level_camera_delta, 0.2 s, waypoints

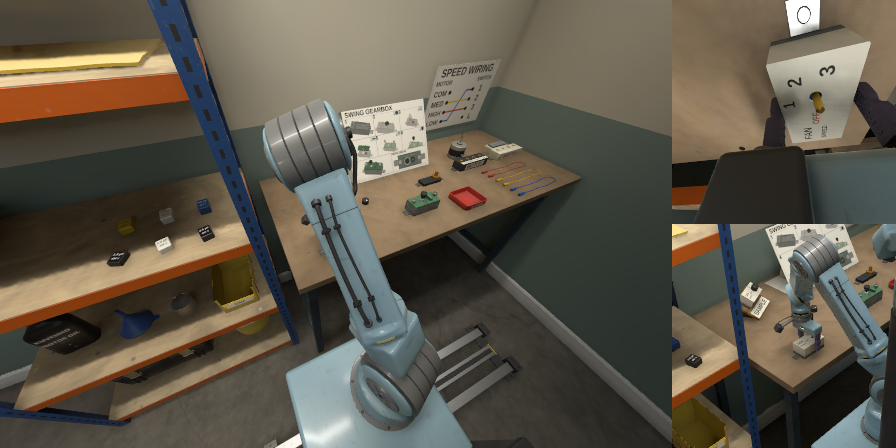R -2 563 507, 0 100 -1, 42 -1 -91, 66. Camera 595, 0 71 70, 100 0 0

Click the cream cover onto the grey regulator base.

R503476508501500500499
